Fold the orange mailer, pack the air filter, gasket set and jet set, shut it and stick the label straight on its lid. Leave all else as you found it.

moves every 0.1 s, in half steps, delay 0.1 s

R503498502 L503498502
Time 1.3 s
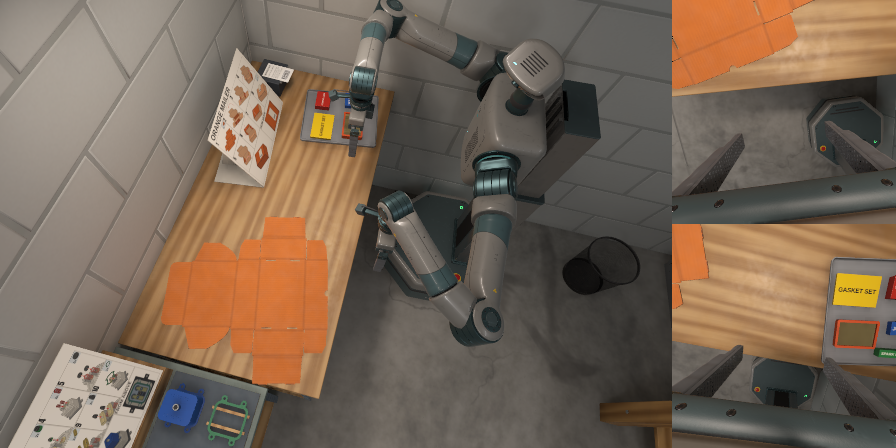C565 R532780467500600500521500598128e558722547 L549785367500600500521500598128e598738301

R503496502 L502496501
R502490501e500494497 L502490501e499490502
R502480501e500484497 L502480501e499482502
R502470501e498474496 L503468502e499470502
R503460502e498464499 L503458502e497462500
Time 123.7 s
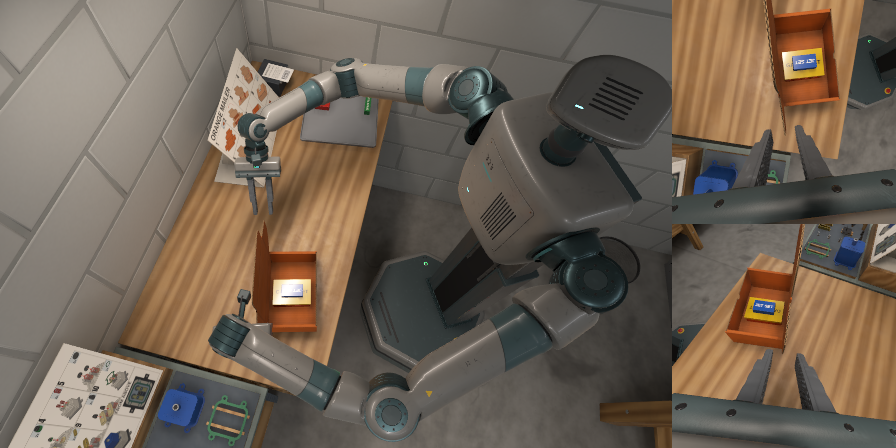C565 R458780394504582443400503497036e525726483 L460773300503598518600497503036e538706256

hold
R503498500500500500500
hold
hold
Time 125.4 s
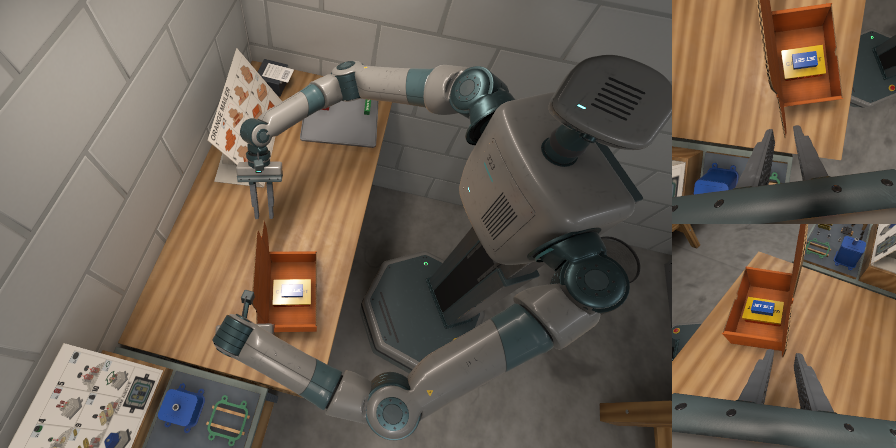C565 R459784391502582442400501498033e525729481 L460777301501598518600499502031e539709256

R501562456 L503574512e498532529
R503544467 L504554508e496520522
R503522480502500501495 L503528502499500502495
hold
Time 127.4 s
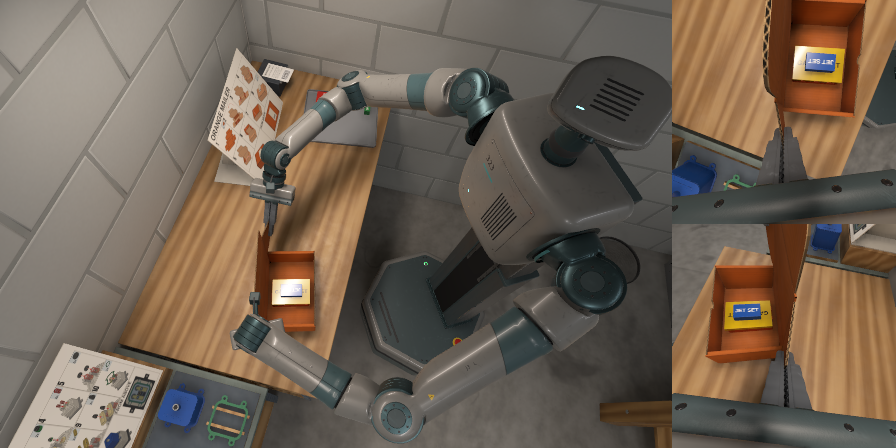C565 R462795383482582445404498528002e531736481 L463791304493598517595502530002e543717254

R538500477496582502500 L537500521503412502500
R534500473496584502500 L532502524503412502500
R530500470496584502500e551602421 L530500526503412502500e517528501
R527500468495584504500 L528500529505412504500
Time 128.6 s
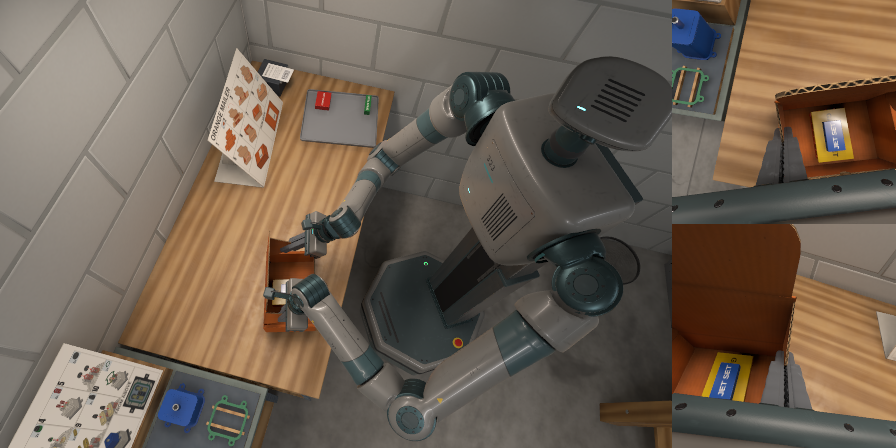C565 R473797371429570501502501600002e557774443 L475793316465593498494499600002e555736255

R528534499499504560500 L534540501502496560500
R526536500501502561500 L532542502502500560500e608570472
R523536500500500558500 L530540500502500557500e605566482
R517526498501500544500 L523528500501500541500
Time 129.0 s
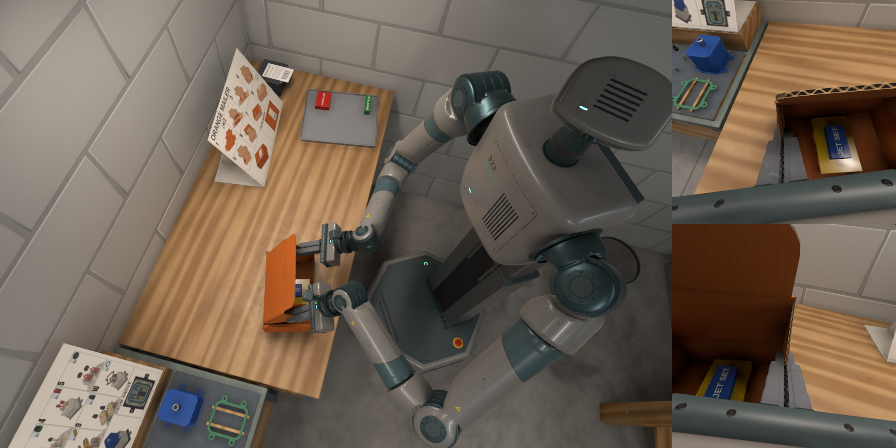C565 R477803371410543503505504600002e572778446 L480800317436576498492497600002e571748249

R512514497
L507504500
hold
hold
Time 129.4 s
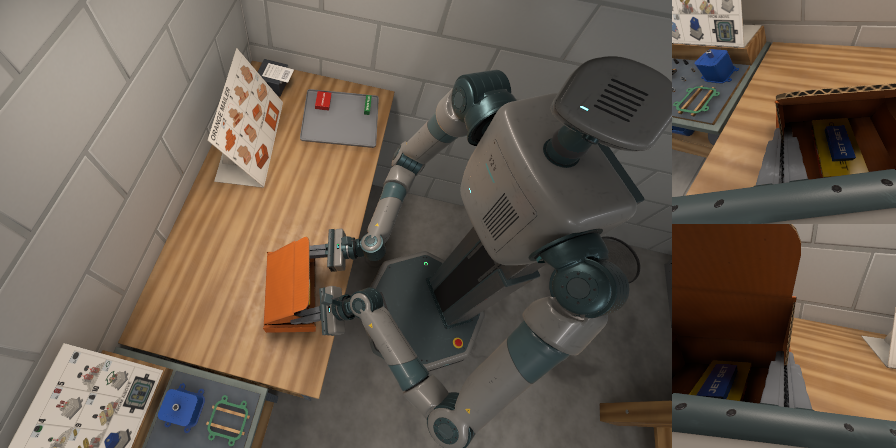C565 R479806371405530503504504600002e578779446 L482803316425567498493495600002e581754248

hold
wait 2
R502498501 L502498504
L501498506
hold
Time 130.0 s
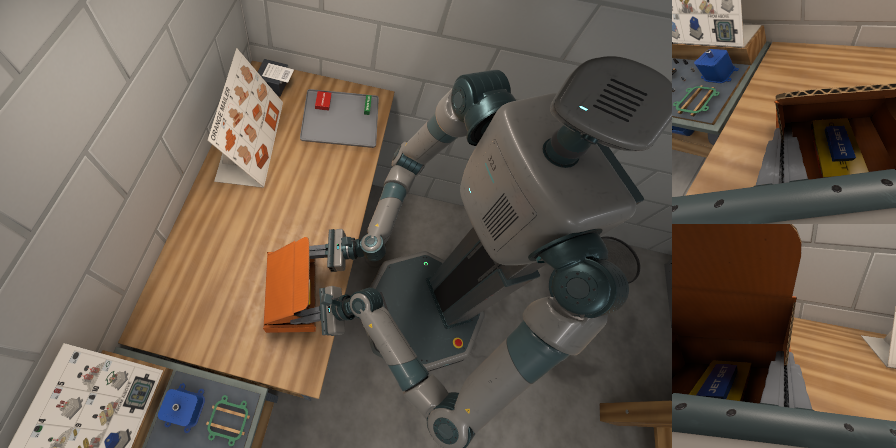C565 R479806371405530503504504600002e578779446 L482803316425567498493495600002e581754248

hold
hold
L503496502500502500520
hold
hold
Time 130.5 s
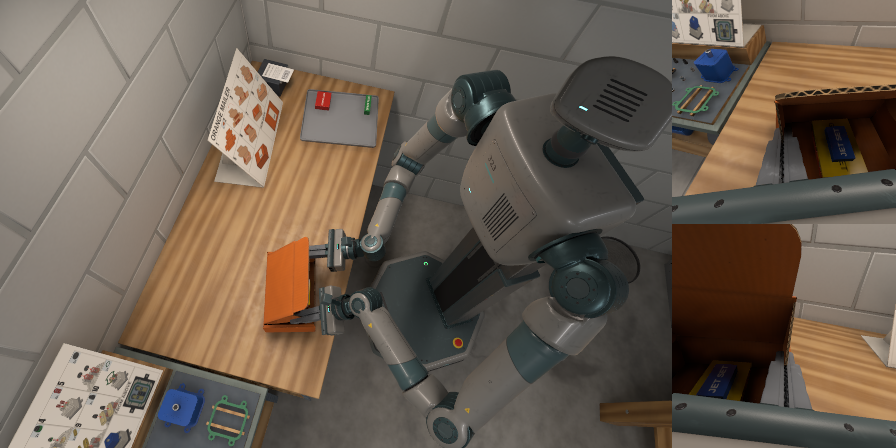C565 R479806371405530503504504600002e578779446 L482803317426567498493495600014e581754249

hold
L507494500
L532470502496504499500
L562440505491508498500
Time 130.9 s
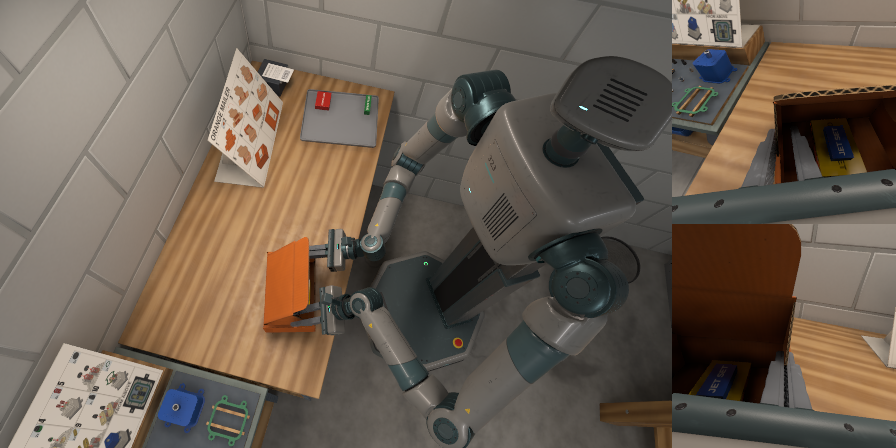C565 R479806371405530503504504600002e578779446 L483802317426567498493495600022e581754248

L581416510482516497500e500472464
L584404512475526493495e480458464
L575400517463538489500e450438469
L564400522452550483495
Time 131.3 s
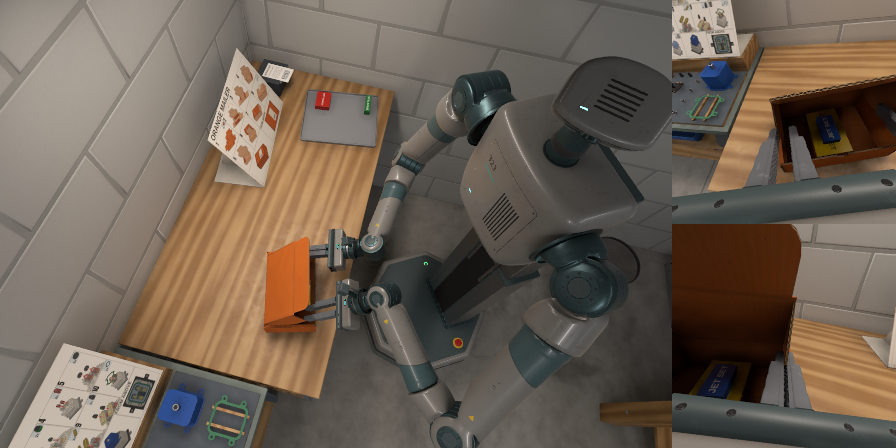C565 R479806371405530503504504600002e578779446 L495789318427568499504505600018e581750244

L546398533446558478500
L528398542444562474496
L511400554446564471500
L496404560448566470497
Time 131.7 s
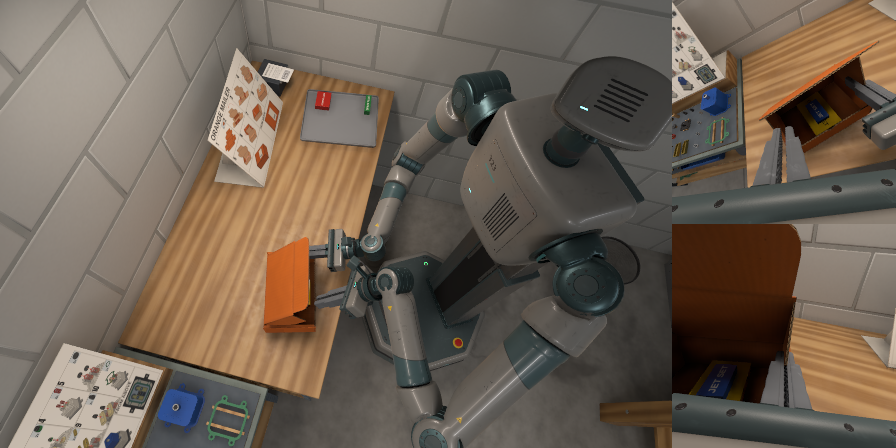C565 R479806370405530503504504600002e578779446 L502773323435576500536530588007e568737242

L476416564452566471500
L457432565457562474500e390382561
L441458563464556478500
L435484558471546482500
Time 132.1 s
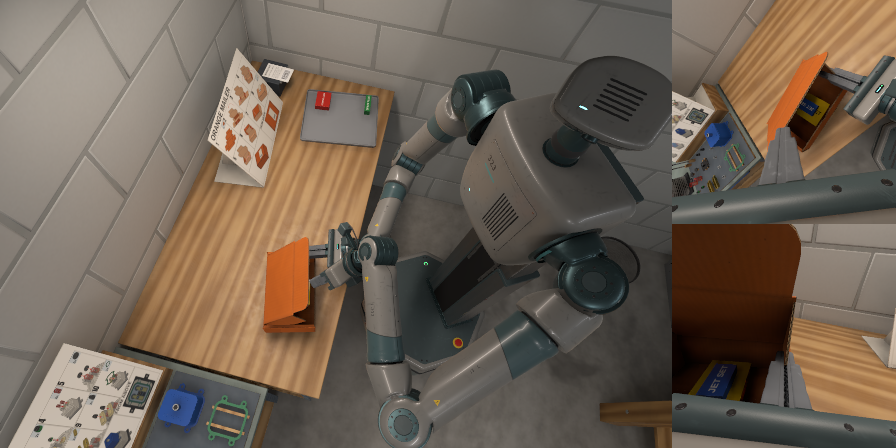C565 R479806371405530503504504600002e578779446 L497760334448585500569542559000e547719250

L439516546481532488500
L452542536490520493523
L480558520
L502564507498504499537
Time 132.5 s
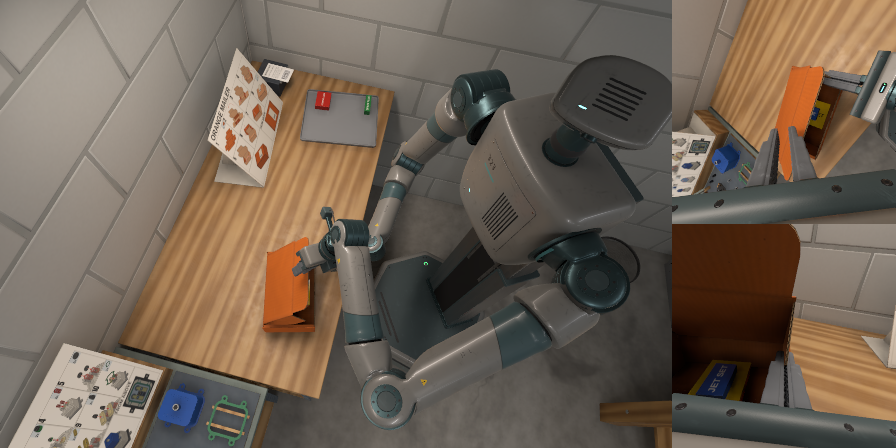C565 R479806371405530503504504600002e578779446 L487763341455589499581542540023e538710259

L514566495
L513572490500500503523
L502582484
L493582487
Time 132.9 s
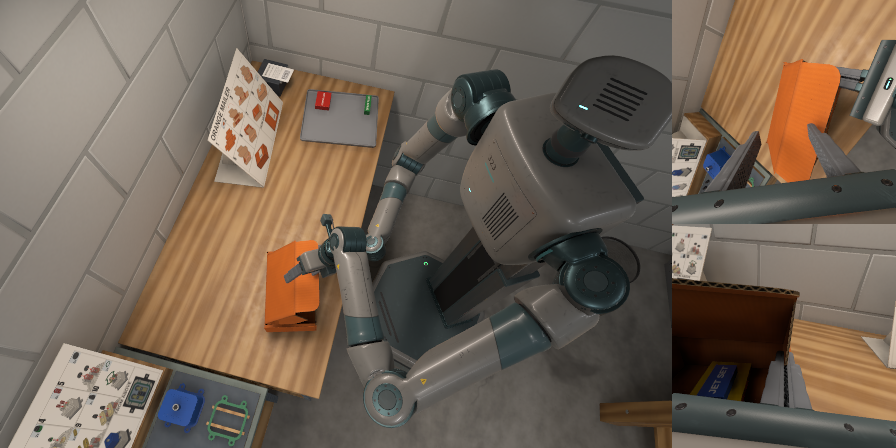C565 R479806371404529502504504600002e578779446 L488774341455589499582542539075e540716260

L481582488500500500500
L480576493
L486556495
L494534495499500502497
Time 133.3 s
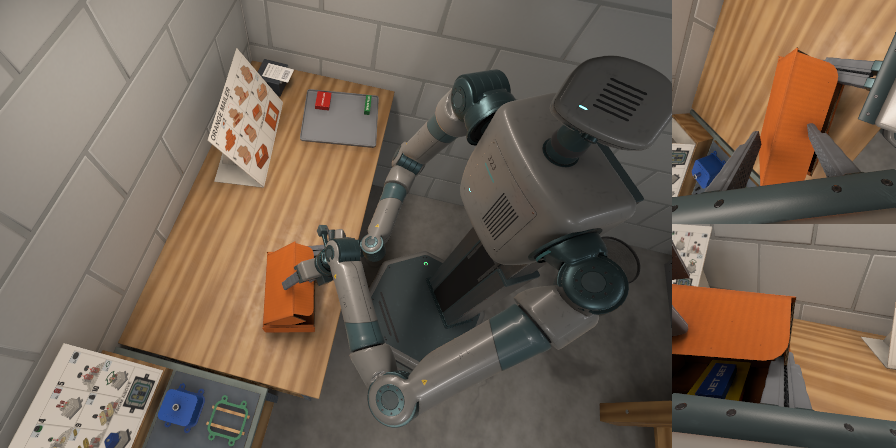C565 R479806371404529503504504600002e578779446 L485786340455589500582541539074e543723260

hold
hold
hold
hold
hold
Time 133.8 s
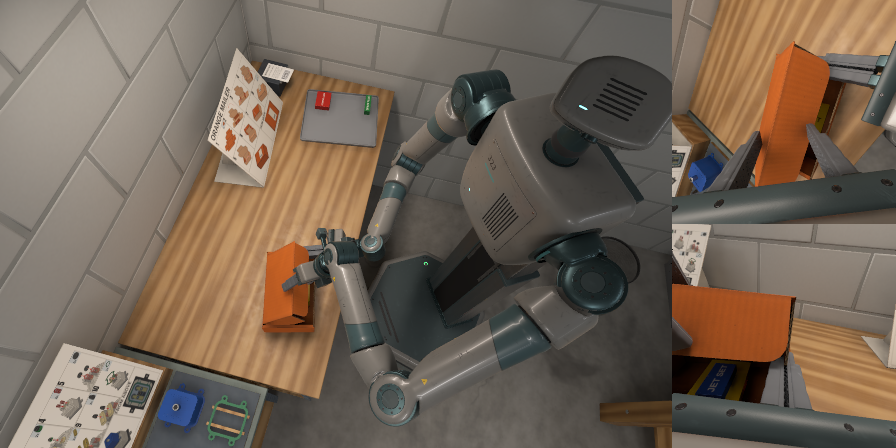C565 R479806371405530503504504600002e578779446 L485789340455589500582542539071e544725260

hold
R503496500499500502524
hold
R503498500
hold
R523492500503498500500
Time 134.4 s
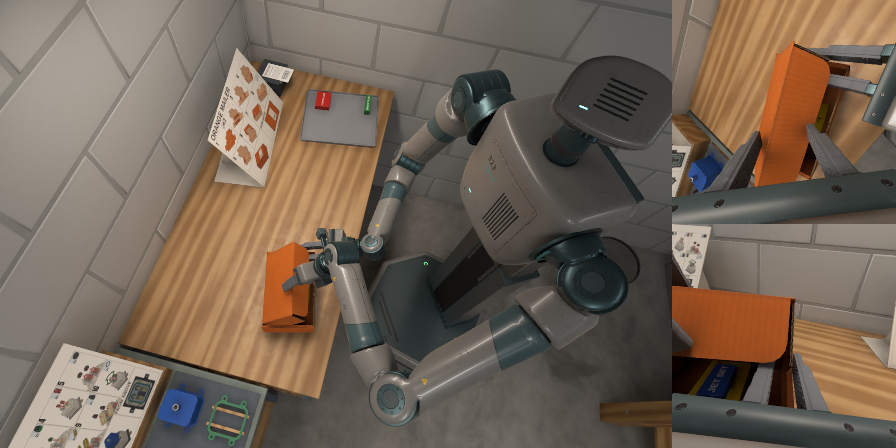C565 R479806371404529503504504600026e578779446 L485789340455589500582542539071e544725260

R561478499506496499500e527500518
R587470509503492492500e538496539
R585470530497492480500e534488561
R557478554490492464496e527478576
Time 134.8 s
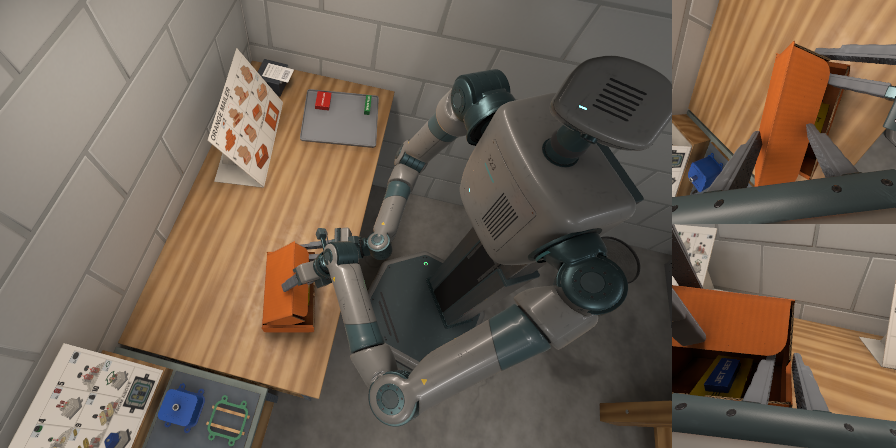C565 R486803371405530501502502600026e582779449 L485789340455589500582542539071e544725260

R523488576482492448500e508470585
R493494581478492440500
R465500572478492437500 L500500497
R444504556478490437500
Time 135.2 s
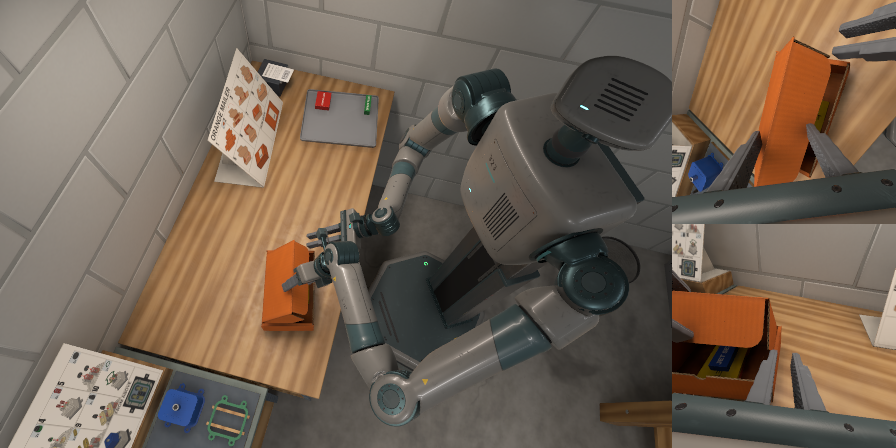C565 R492801381415553494499510599022e584774462 L485789340455589500582542539072e544725260

R415510535480490437500
R393516521482488438500
R375522505483486437500
R369526493483484437506
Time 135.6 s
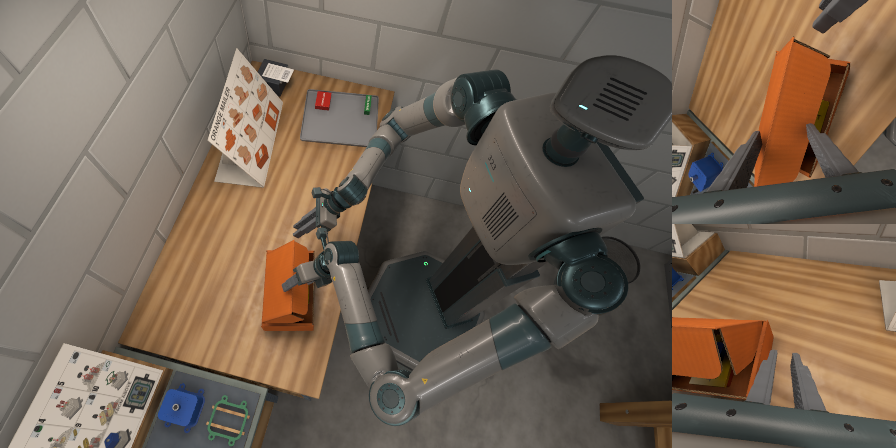C565 R480803389439577483499521598022e565765472 L485789340455589500582542539072e544725260

R375524479481482440500
R388524469482482445500
R404526454482484448520
R421530432483484454500
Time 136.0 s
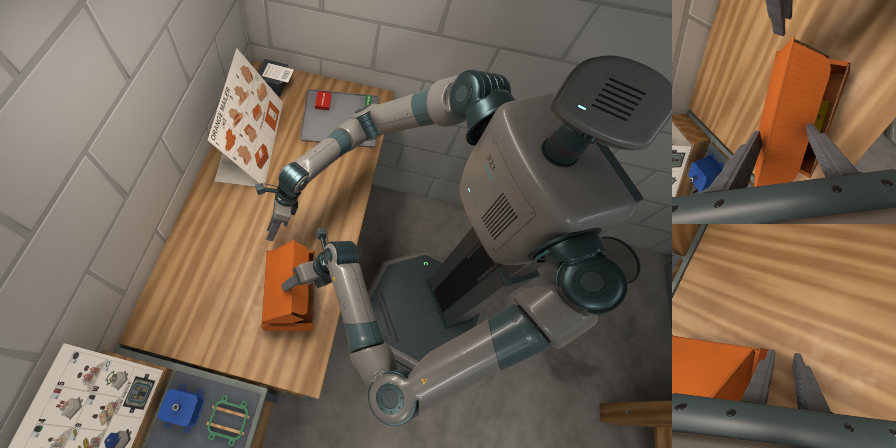C565 R458809387470591471499530595028e540756465 L485789340455589500582542539071e544725260

R438532410482486458529
R463536381481486465500
R487538363482488471522
R515538360486490479500
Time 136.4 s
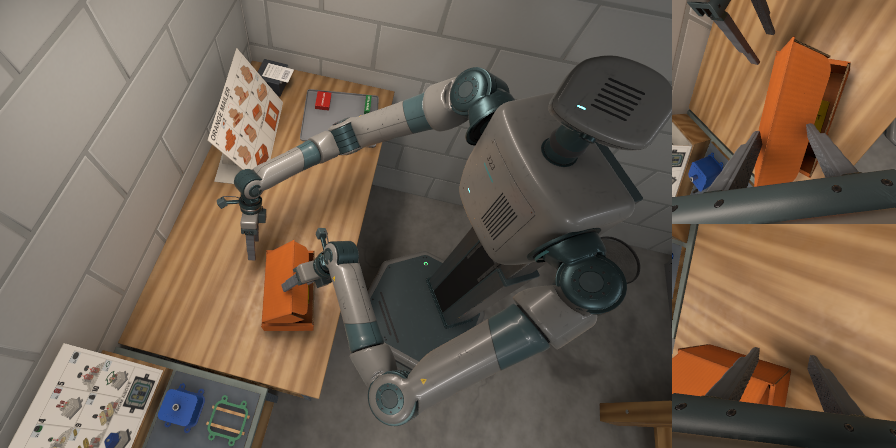C565 R446814374497591459500541591077e522750444 L485789340455589500582542539072e544725260

R535532373491494485500
R548524411
R552514452 L504502498500500500503
R541508483 L505514494500500497500e500498497
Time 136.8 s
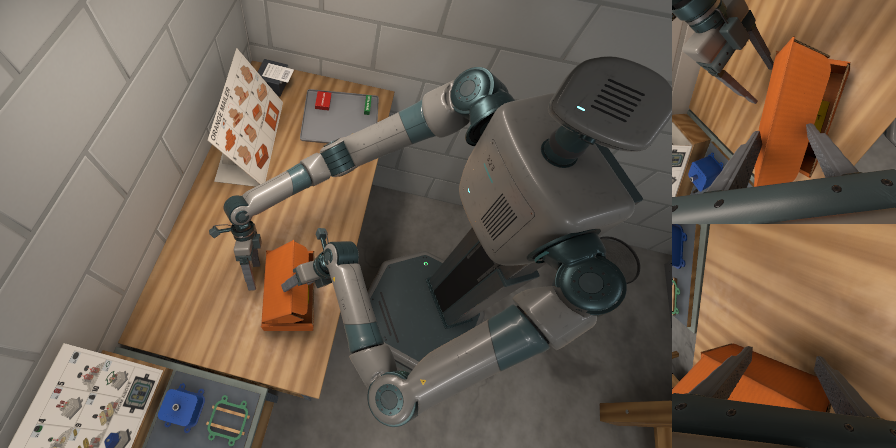C565 R450820353509588453500547588099e518749426 L485789340455589500582542539072e544725260

R525502497 L506530489499502494503
L505544486499502492500
L503552487499502489507
L501556488498502486500
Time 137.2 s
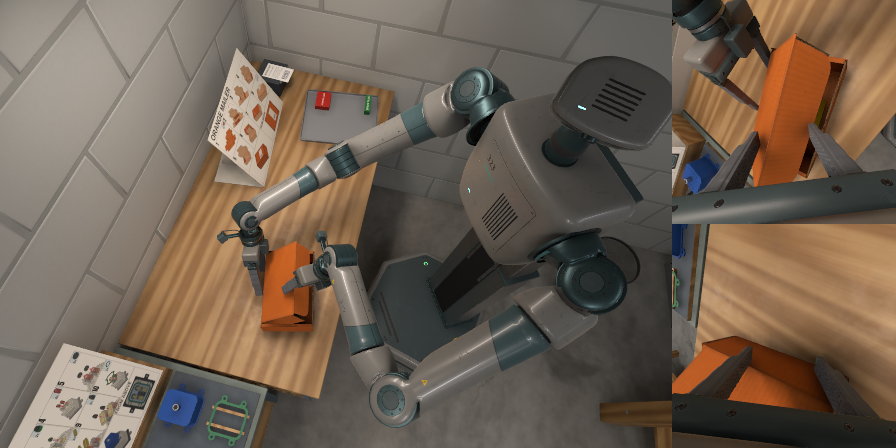C565 R454821351508588453500547588099e521753427 L485793339457590500583539538078e545725259

L500554493499502484500
L501540496
L501524498500500493500
L501510498500498497497
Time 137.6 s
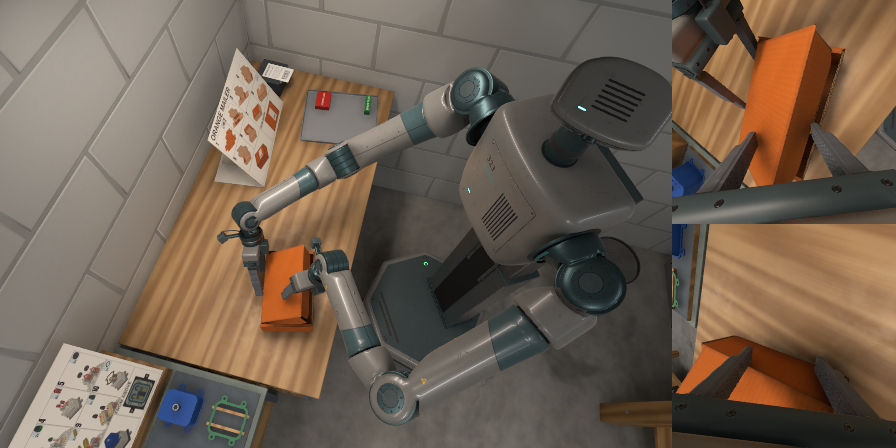C565 R454821351508588453500547588099e521753427 L485801337465593500587533537085e545727261

L501504498501498498509
L503502500
hold
hold
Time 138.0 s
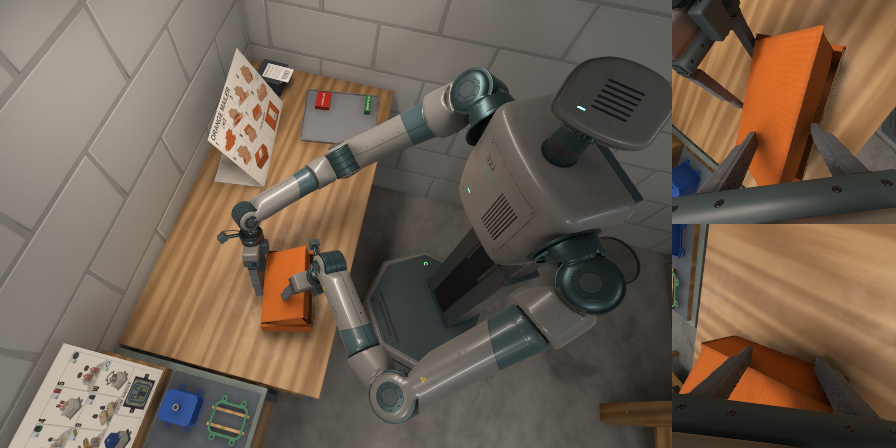C565 R454821351508588453500547588099e521753427 L485802337465594500587532537085e545727261

hold
L499508502501500496504
L496514502502502491511
L493520502500502487500
L496522502499502484500
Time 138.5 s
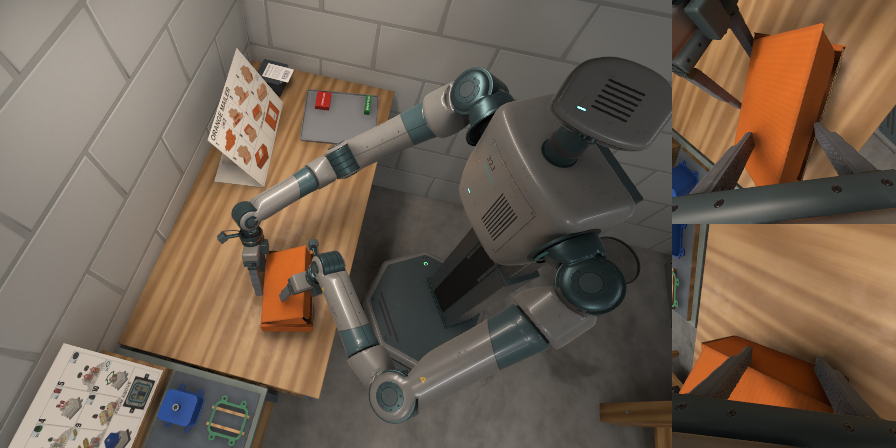C565 R454821351508588453500547588099e521753427 L485803337468595500588530537096e545728262

L502524501499502482500
L510522503500502477527
L518522506501502473500
L521520511500504467505
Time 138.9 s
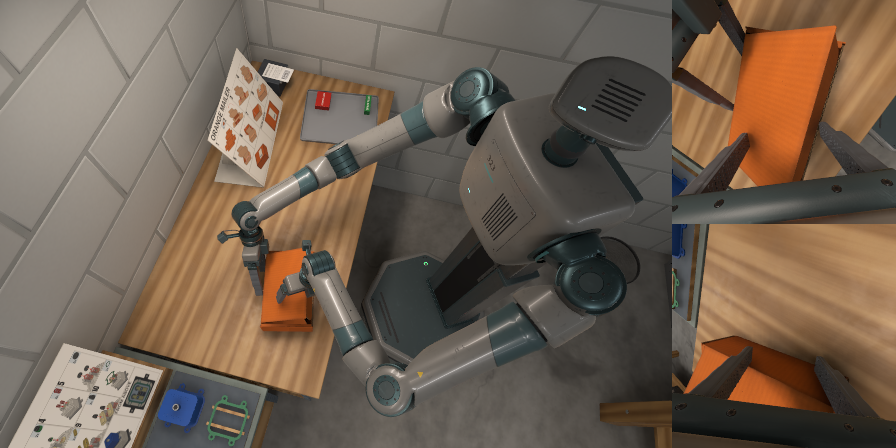C565 R454821351508588453500547588099e521753427 L485807337477597500591522536123e543727265

L523524513501506466500
L519526512502506468500
L512524507501504478500
L508522503501502486500
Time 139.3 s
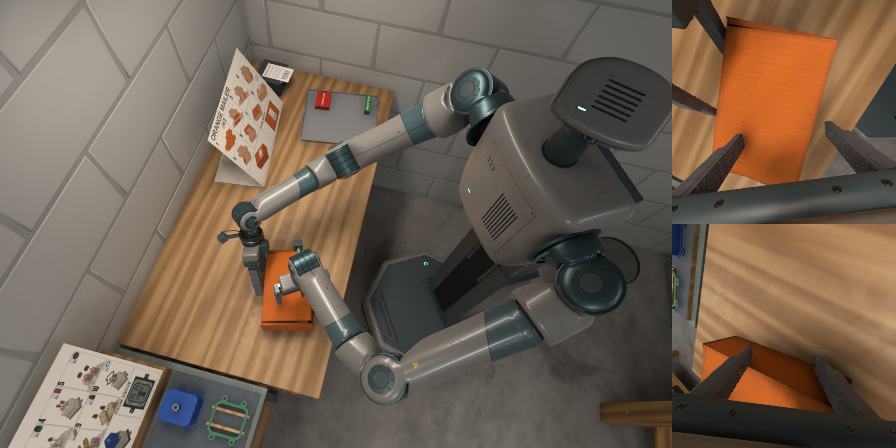C565 R455821351509588454500547588099e521753427 L487810338494600500594506534128e541727271

hold
hold
hold
L506508502
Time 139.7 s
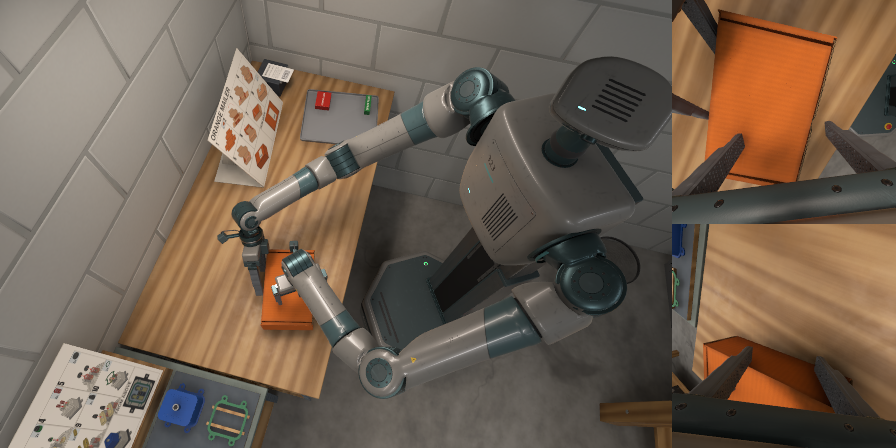C565 R455821351508588453500547588099e521753427 L487812338499600500594501534128e540727273

hold
hold
R489490511 L506506502
R478478526502502501494 L506502502
R472450539505504504500 L505500504
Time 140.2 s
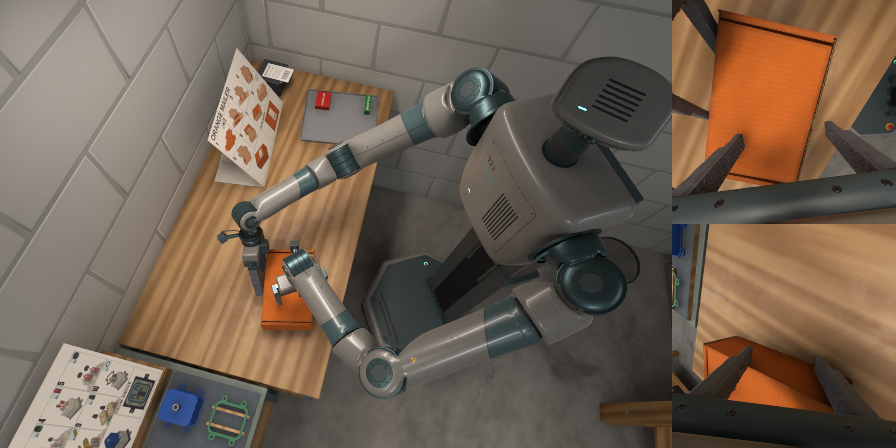C565 R454821351509588453500547588099e521752427 L487812338498600499594502534128e540727273

R477426546509504505486 L505496504501502496497
R486400547514504508500e481468548 L505494504
R491390554520504510495 L503492502501502498497
R497400569525498517500 L504490501
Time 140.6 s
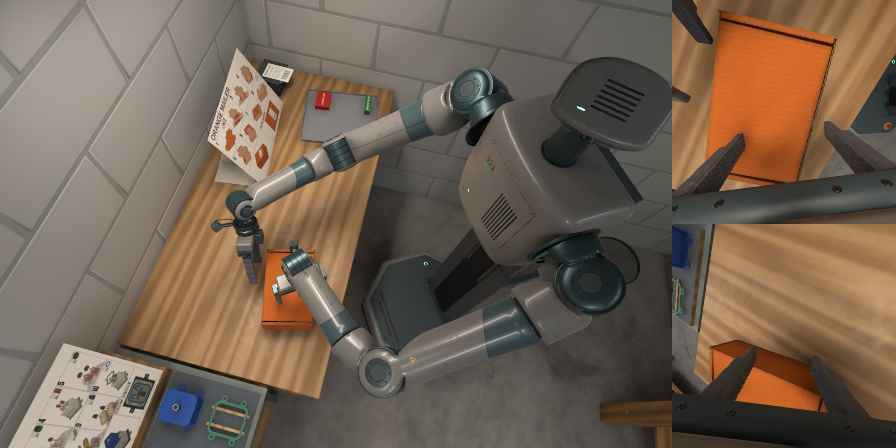C565 R450811358505590457501543590085e519749433 L487812339499600500594501533125e540727273

R503422591531488522493 L503488500
R507458622536478525500 L501488498
R512488648540470526493 L501488498
R514508665540466526500 L501490498
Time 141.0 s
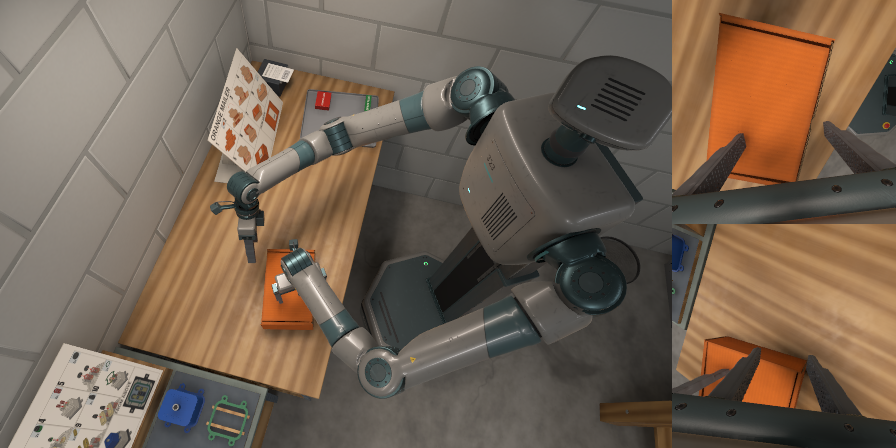C565 R449797372496596472493527596073e517744445 L488810339500600500594500533124e540726273

R516516672540466526494 L502490501500500500497
R516514672538466527500 L502488501
R520512670538468527493 L501488498
R520508670538468527500 L501488498
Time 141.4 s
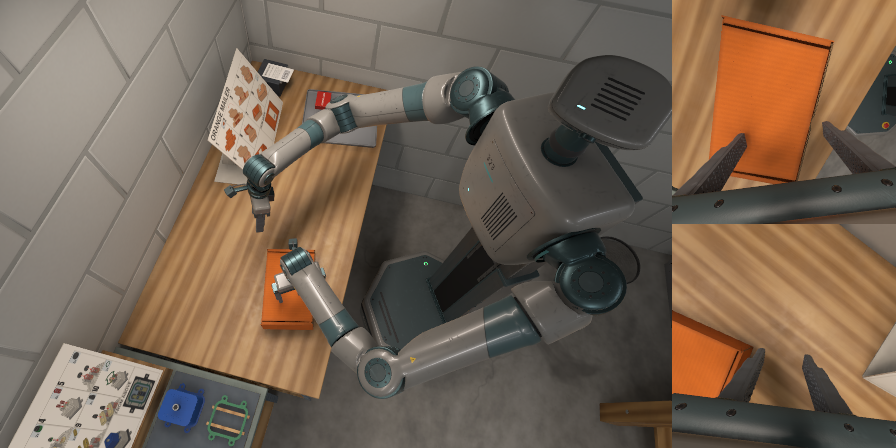C565 R451799400484598492472503596060e523741464 L487809339500600500594500533121e539726273

R523508670538468527492 L502490497
R525506668539466528500 L501490498
R525506668539466528493e566440614 L501490498500500500497
R523504667541466529500e570434609 L501488498e493490502
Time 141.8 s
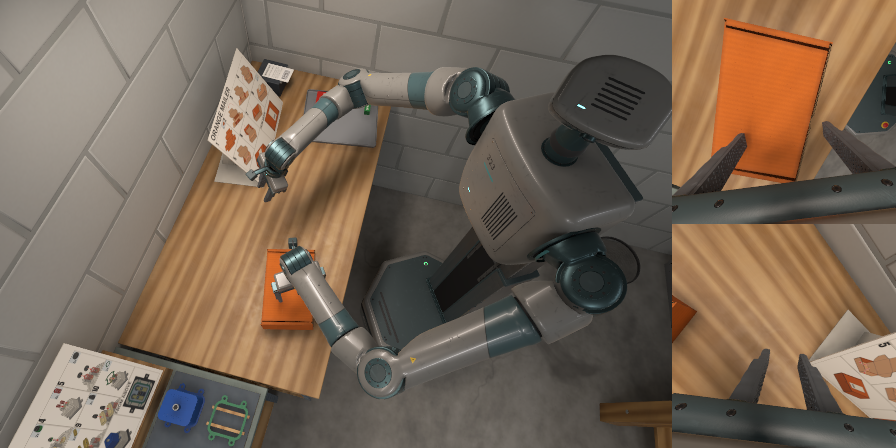C565 R454801428469595509457478587045e533735485 L487808339500600500594500533121e539725272

R523504667542466527492 L501488498
R521504666542464527500 L501490498
R520504664541464529494 L501490498
R518504663539466528500 L501490498
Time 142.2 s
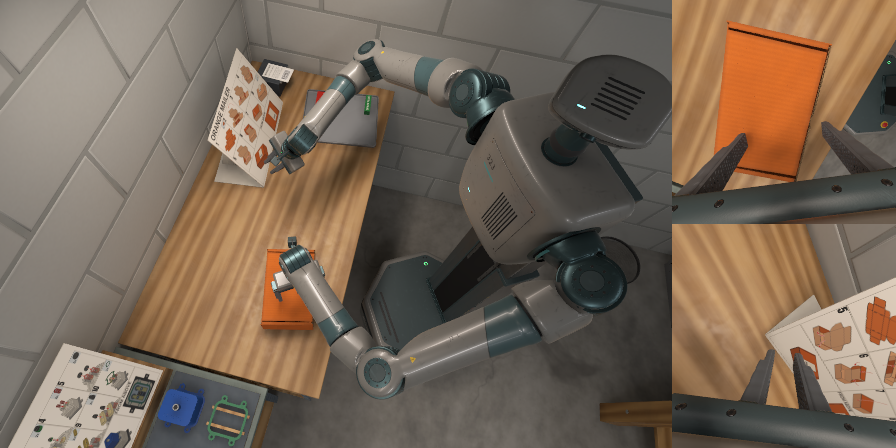C565 R457802455451584522447451569030e545723502 L487806339500600500594500533118e538724272

R518504663538466527497 L501490498500500500497
R519504661536468525500 L501490498500500500497
R519504661534470524500 L501490498
R521502660533472523500 L501488498
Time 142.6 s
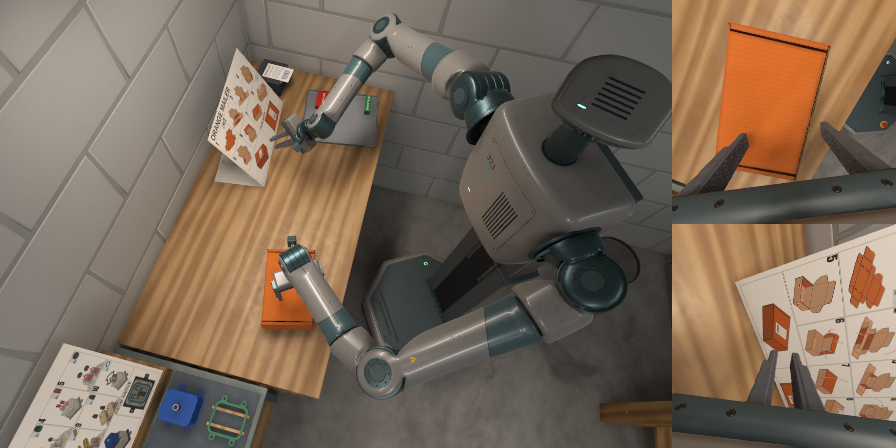C565 R460804483434570527445430546021e557711514 L487805339500600500594500533115e538723272

R521500660531474522500 L501488498
R523498660527476518500 L501488498
R526498659521482516500 L503490500500500500497
R531500660514488511500 L503490500500500500497
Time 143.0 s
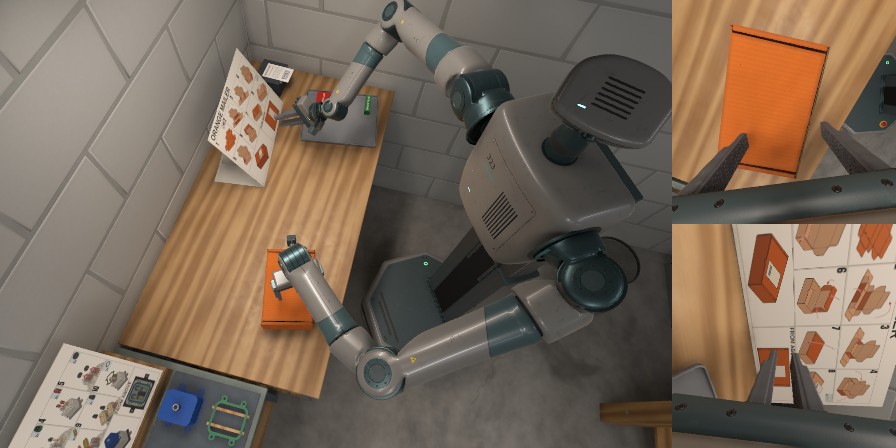C565 R463804513421555527450416522021e564700520 L487803339500600500594500533112e538722272

R533502660510492507500 L503490500
R533504660 L501490498
R535506658 L501490498
R536508654 L501490498
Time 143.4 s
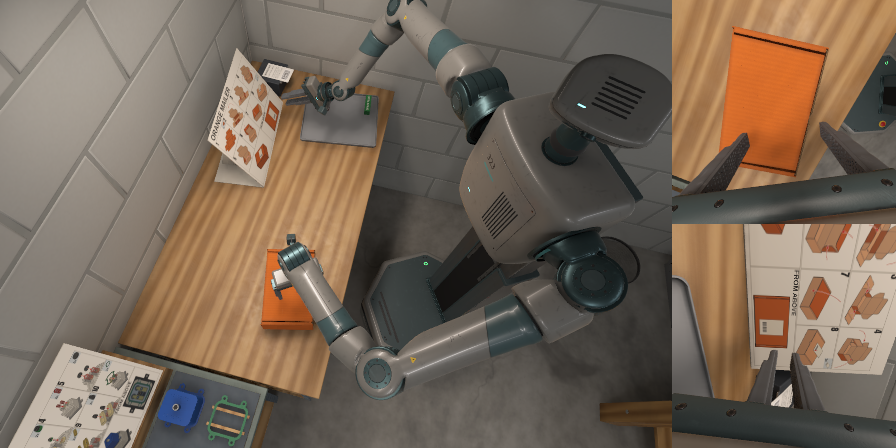C565 R467805536417550526452413516021e566698521 L487802339500600500594500533112e537722272

R536510647e506532495 L501488498500500500497
R536512634 L501488498500500500497
R532512616 L501490498
R523510578
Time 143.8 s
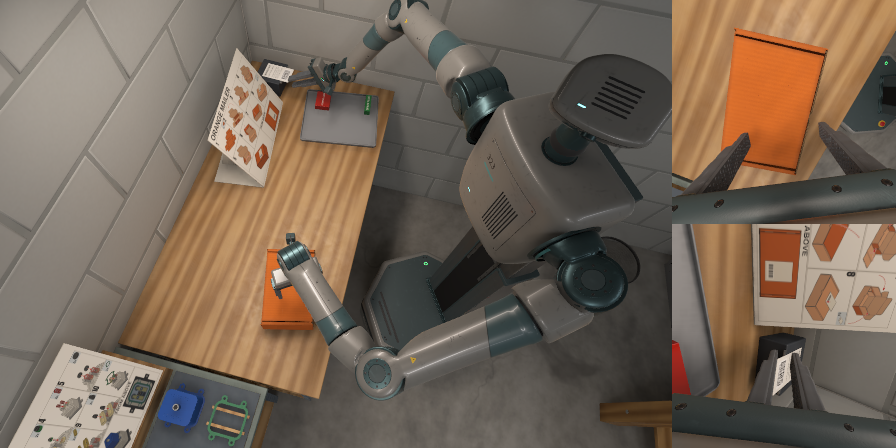C565 R472807561417550525452413515021e568701521 L486800339500600500594500533109e537721271

R514504541
hold
hold
hold
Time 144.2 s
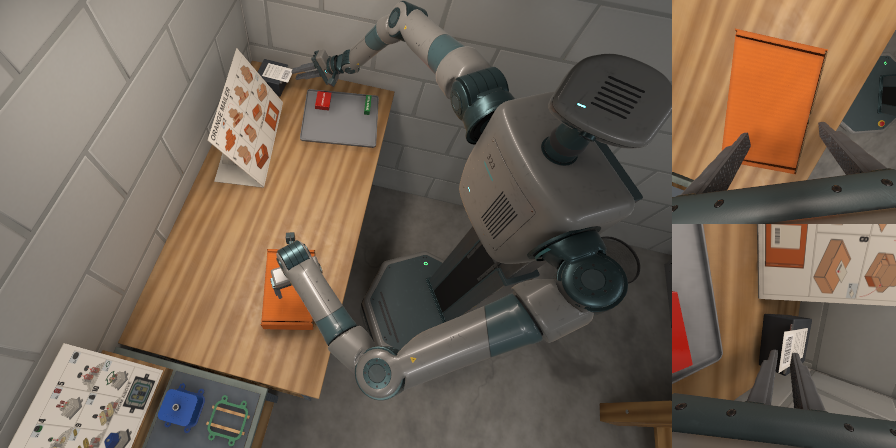C565 R475809571417550526452413515021e569706520 L486800339500600500594500533109e537721271

hold
hold
hold
R500496497 L502498497
hold
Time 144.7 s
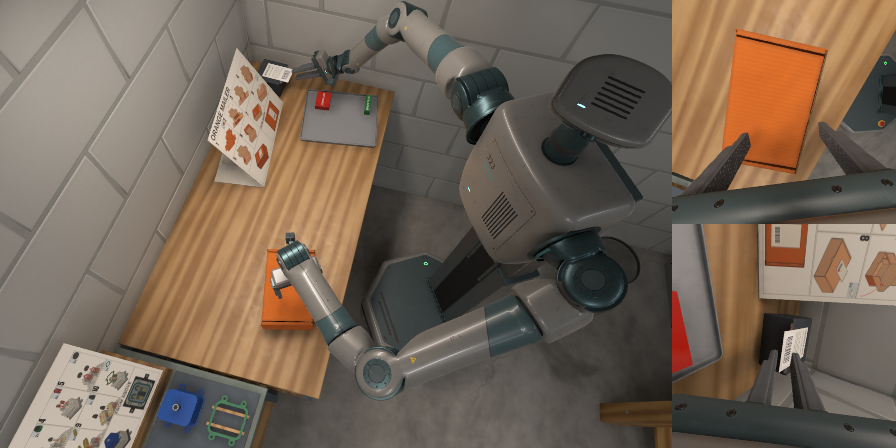C565 R475809571417550526452413515021e569706520 L486800339500600500594500533109e537721271

hold
hold
hold
R484506501500498500500
R466516504
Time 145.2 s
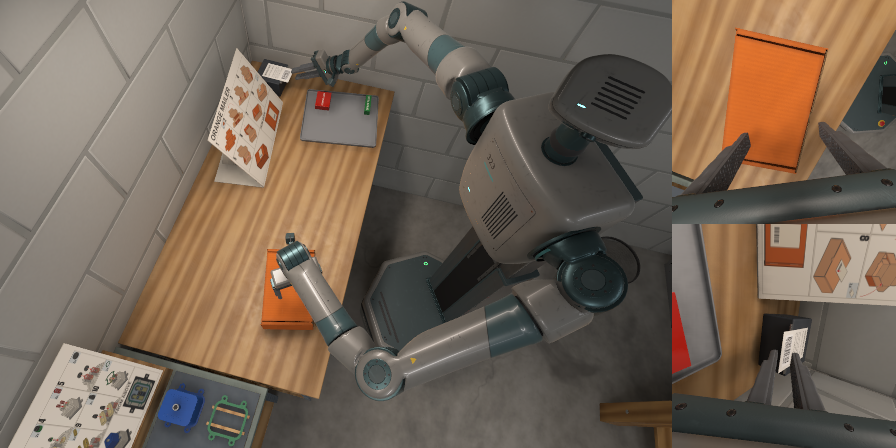C565 R474809571417550526452413515021e569706520 L486800339500600500594500533109e537721271

R454522507500496500500
R454518510
R465500509
R479482504502500501479
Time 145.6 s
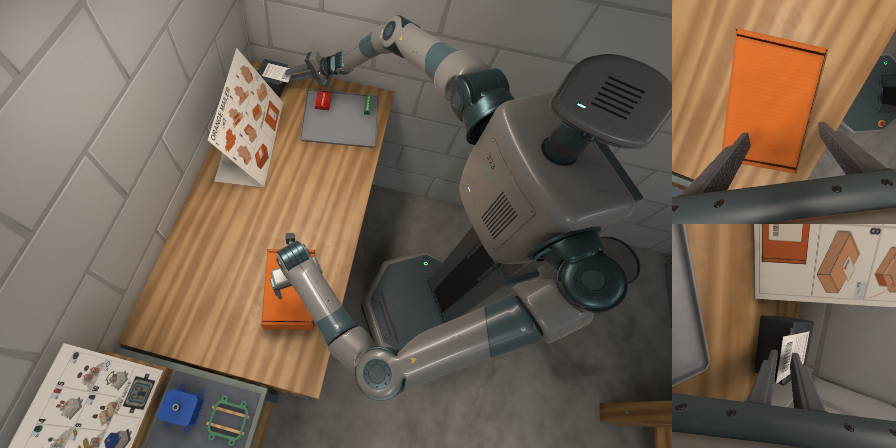C565 R467813573417550524452414515021e565715516 L486800339500600500594500533109e537721271

R494480501
R505490496
R509504495
R509502495
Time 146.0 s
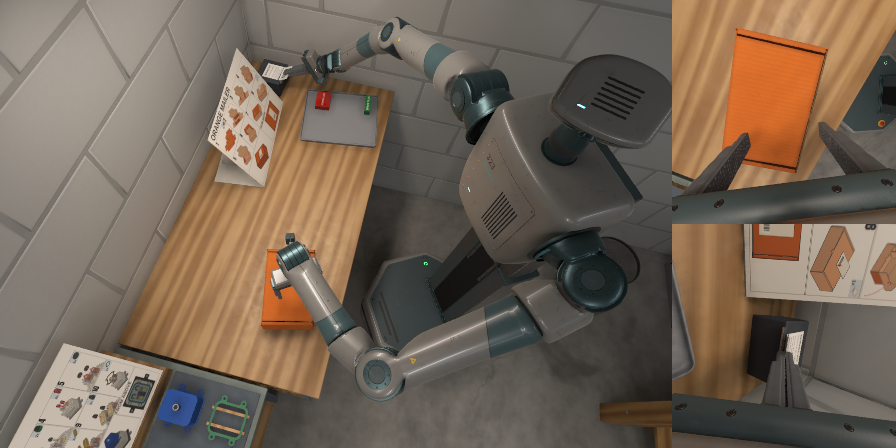C565 R465811573417549525453413514000e564716515 L486800339500600500594500533109e537721271

R506496495
R502488497500500497500
R497470498
R489452501
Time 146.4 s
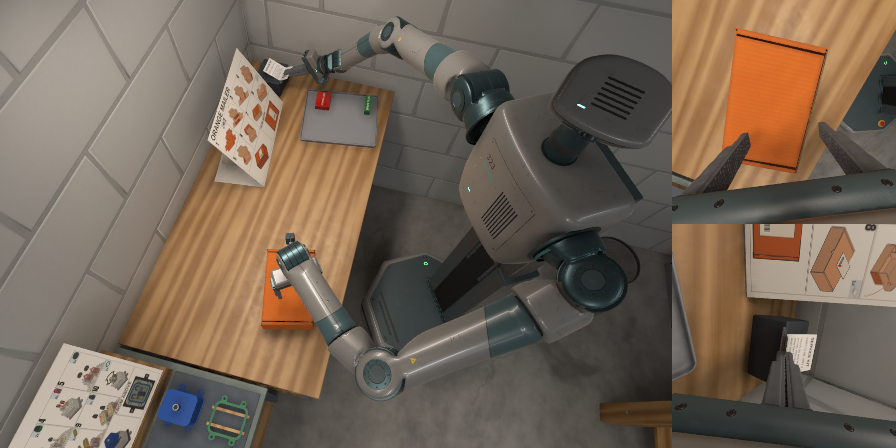C565 R465810573417550525452413514000e564715515 L486800339500600500594500533109e537721271

R483436502
R479428504
R474422505
R474418505
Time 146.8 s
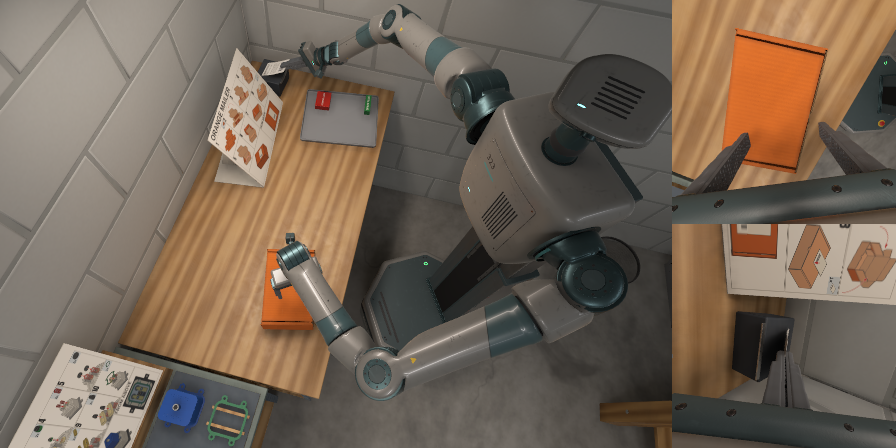C565 R462801574417550525452414514000e564708518 L486800339500600500594500533109e537721271

R472414506
R476414504
R484436501
R494462498
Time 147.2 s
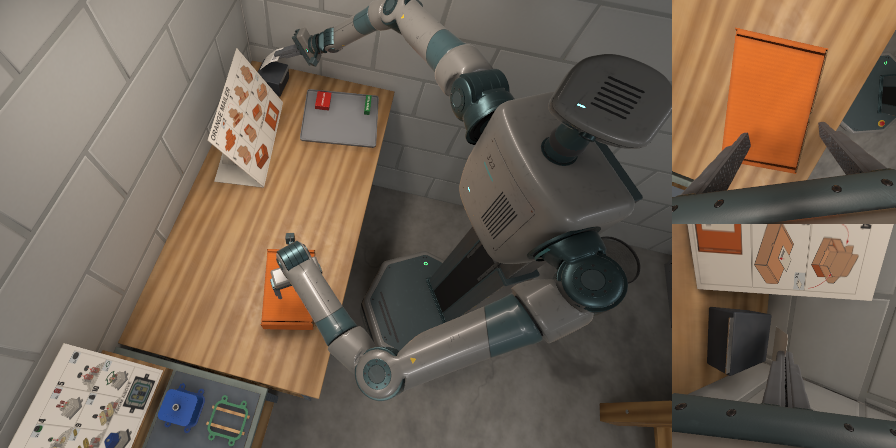C565 R457788576417550525452414514000e563698520 L486800339500600500594500533109e537721271

hold
hold
hold
hold
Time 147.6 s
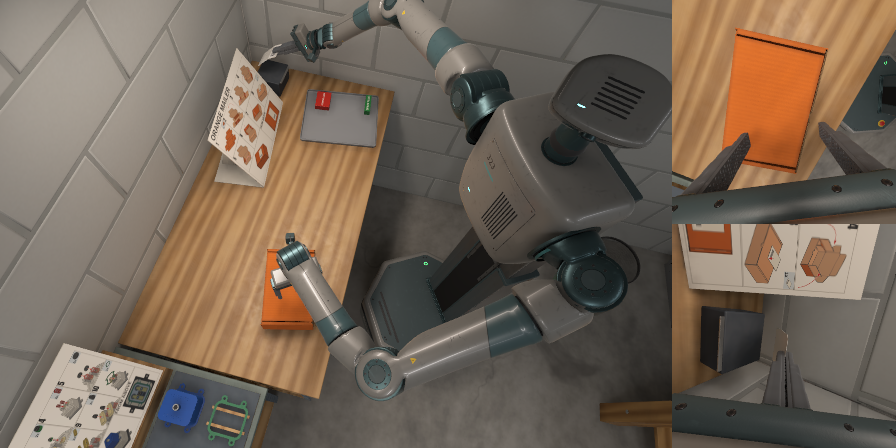C565 R456786576417550525452414514000e563694521 L486800339500600500594500533109e537721271

hold
R506494495
hold
hold
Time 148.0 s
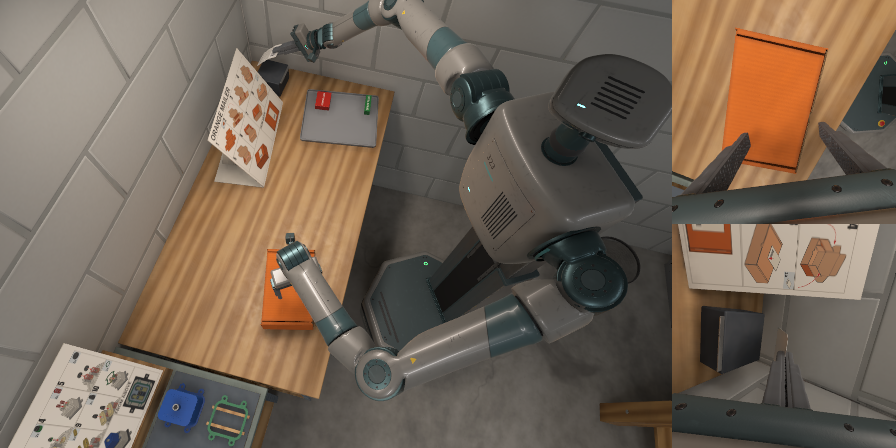C565 R456785576417550525452414514000e563694521 L486800339500600500594500533109e537721271

R505496494
hold
hold
hold
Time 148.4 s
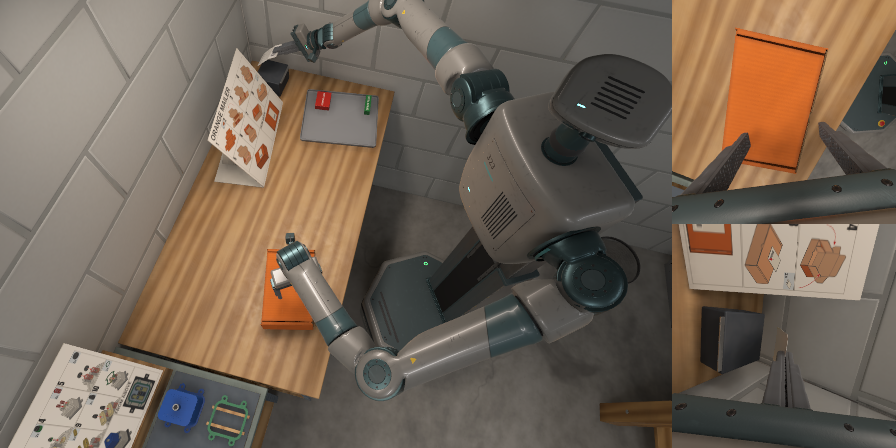C565 R456785576417550524452414514000e563694521 L486800339500600500594500533109e537721271

R518482476 L499494494503494500496
R531468456500498500500 L497492490503488500490
R545452431500496500500 L495488484503482500500
R554440410 L495486481503478500495
